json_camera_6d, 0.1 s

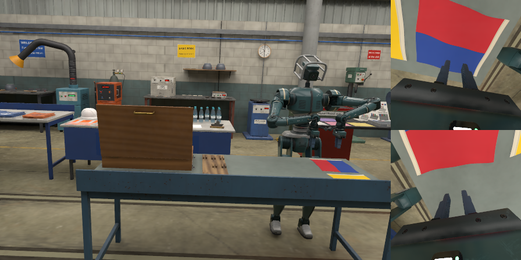R 870 116 2180, -4 98 21, 1 21 -98, 28. L 1062 122 2176, -4 98 19, 0 -19 98, 28. Base. Camera 663, 3 -98 -20
{"right": {"position": [0.870, 0.116, 2.180], "rotation": [0.999, 0.036, 0.014, 0.006, 0.209, -0.978], "gripper": 0.028}, "left": {"position": [1.062, 0.122, 2.176], "rotation": [-0.999, -0.036, -0.007, 0.000, -0.194, 0.981], "gripper": 0.028}, "base": [0.000, 0.000, 0.000]}

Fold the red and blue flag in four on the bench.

{"right": {"position": [0.870, 0.116, 2.180], "rotation": [0.999, 0.036, 0.014, 0.006, 0.209, -0.978], "gripper": 0.028}, "left": {"position": [1.062, 0.122, 2.176], "rotation": [-0.999, -0.036, -0.007, 0.000, -0.193, 0.981], "gripper": 0.028}, "base": [0.000, 0.011, 0.000]}
